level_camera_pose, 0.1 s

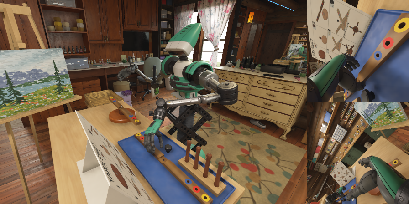R -213 248 1153, 34 3 -94, -92 21 -33, 96, tips 15 -12 123, 21 106 124, 4 106 125, -13 107 122, -28 104 102. L 17 493 583, 31 85 -42, 80 0 59, 50, tips 15 -15 124, 21 -79 125, 4 -80 125, -12 -80 122, -27 -82 109. Base. Camera 536, 0 39 92, 100 -1 0
R447562538534503406408521467096t500500500i500500500m500500500r500500500l500500500 L504623396531585458580500559050t500500500i500500500m500500500r500500500l500500500 B500500500

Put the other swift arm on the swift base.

L504627396531585458580500559050i500501500
